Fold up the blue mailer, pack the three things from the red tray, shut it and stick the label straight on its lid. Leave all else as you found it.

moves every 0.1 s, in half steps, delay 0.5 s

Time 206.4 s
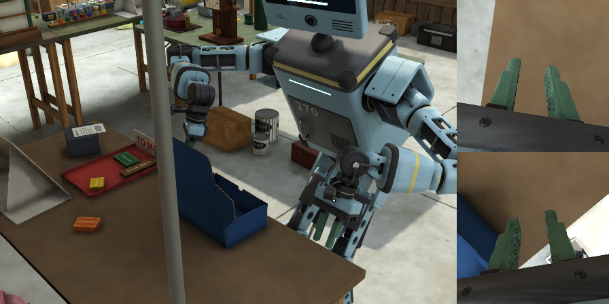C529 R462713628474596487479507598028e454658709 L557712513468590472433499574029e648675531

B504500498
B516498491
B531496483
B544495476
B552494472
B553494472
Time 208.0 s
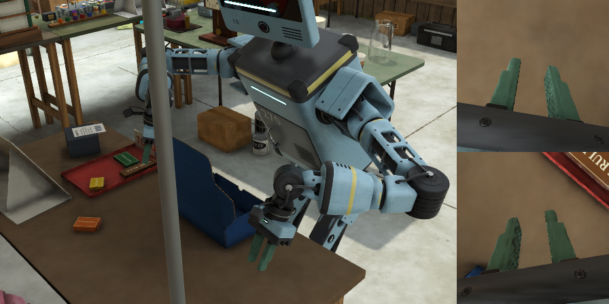C529 R429713627473596491492507599028e432658708 L514713497465590476444500583029e609671509

R478502533498522494540
R450504569497546487540
R433504598496562480540
R429506612498570476531
R434512618497574474500
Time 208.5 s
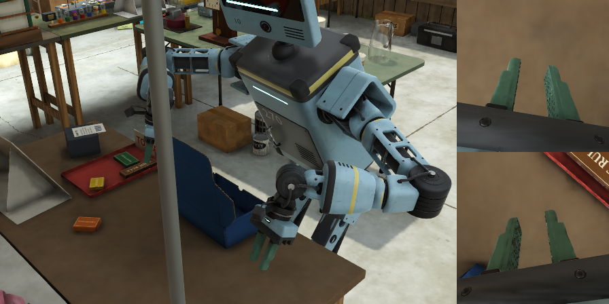C529 R429714627473596491492507599028e432658708 L514713497465590476444499583029e610671509

R443518614495574475500
R455516591498562481500e525498547
R467514563500546487500e516492529
R481530536501526494500e507504512
R491548515500510497500
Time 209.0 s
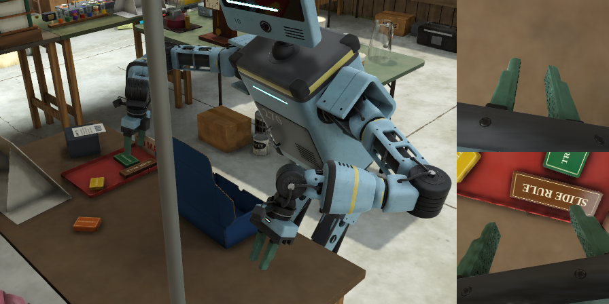C529 R414715649486599499542507591080e437659724 L513713497464590476444499583029e609671509

R498534504
R500514500
hold
hold
R497520500
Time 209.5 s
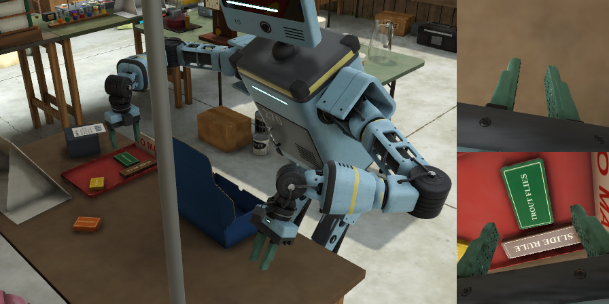C529 R405722668500600500577500564080e443660735 L514713497464590476444499583029e609671509

R494542502
R494552502
R498548501
R500534500
R500518500
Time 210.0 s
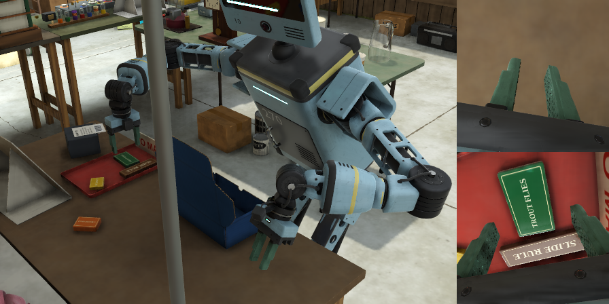C529 R405726668500600500577500564080e443662735 L514713497464590476444499583029e609671509

R500508500
hold
R500500500
R500498500500498500464
hold
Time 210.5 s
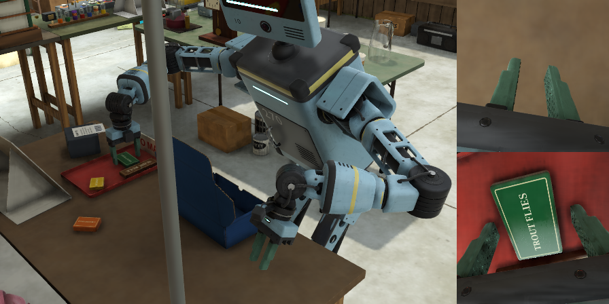C529 R404737668500600500577500564080e442665734 L513713497465590476444499583029e609671509

R500500500
hold
hold
hold
R500498500
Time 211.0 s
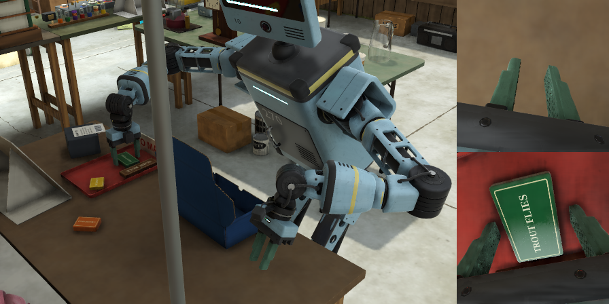C529 R404737668500600500576500565071e442665734 L513713497464590476444499583029e609671509

R500480500
R500458500
R500440500
R500432500
R500456500
R499484498
hold
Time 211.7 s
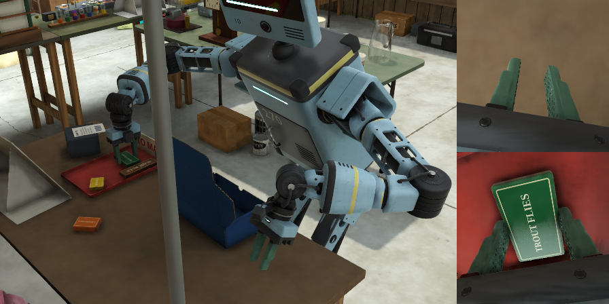C529 R404736668500600500576500565055e442665734 L513713497465590476444500583029e609671509

hold
R520496481e496490495
R544490456e491492486
R568484432500502503500e487498477
R587482416e480500462
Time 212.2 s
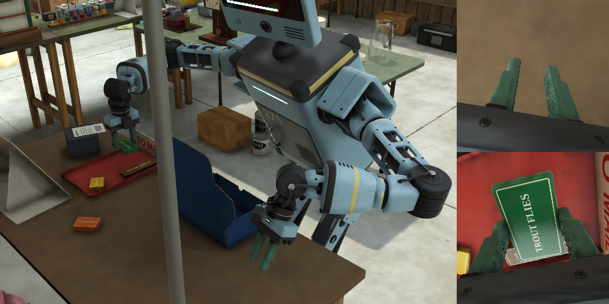C529 R404723668500600500576500565055e443662735 L514713497464590476444499583029e609671509

R595480407498500501500e473502445
R595478404497500503500e471498436
R597480403e469496417
R598478405498500501500
R598478405500500503500
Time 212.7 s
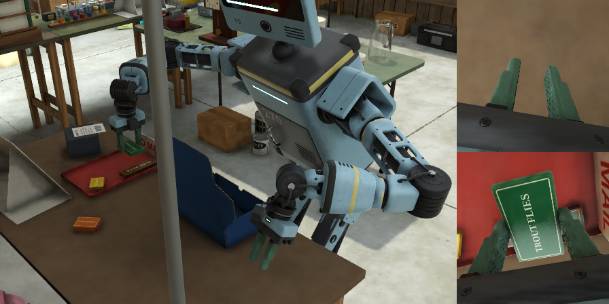C529 R413721660499600499577501564055e441661732 L513713497464590476444500583029e609671509

R595478404
R595478404498500501500
R591480405497500503500e502486372
R583486406497498505500
R578492408495496507500
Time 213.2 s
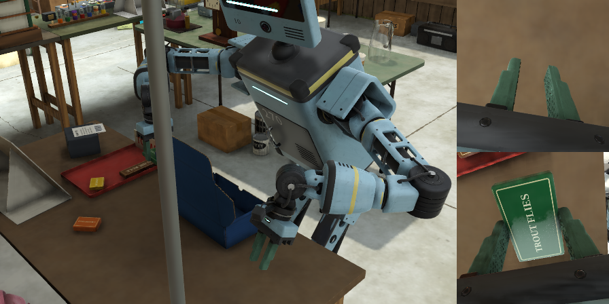C529 R442715631496600498577504564055e432660706 L513713497465590476444500583029e609671509

R575492408490496510500
R572490411486498514500
R557496433485500513500
R536510455488500507500
R510540474493500504500
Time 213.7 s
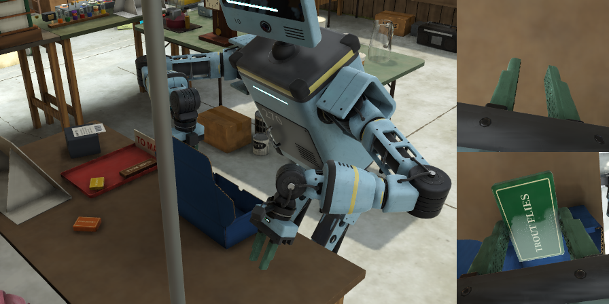C529 R467710606493600497576508564055e433658672 L514713497465590476444500583029e609671509

R493570482
R486584486e505538496
R486580489
R488570492
R489558493
